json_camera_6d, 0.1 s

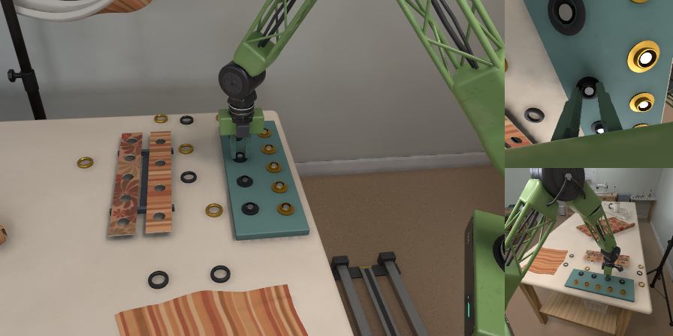R -34 -30 1254, -4 78 62, 99 -6 14, 25. Base. Camera 784, 4 -78 -62
{"arm": {"position": [-0.034, -0.030, 1.254], "rotation": [-0.144, -0.622, 0.770, 0.989, -0.058, 0.137], "gripper": 0.025}, "base": [0.000, 0.000, 0.000]}

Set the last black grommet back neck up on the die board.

{"arm": {"position": [-0.034, -0.030, 1.254], "rotation": [-0.143, -0.622, 0.770, 0.989, -0.058, 0.137], "gripper": 0.065}, "base": [0.000, 0.000, 0.000]}
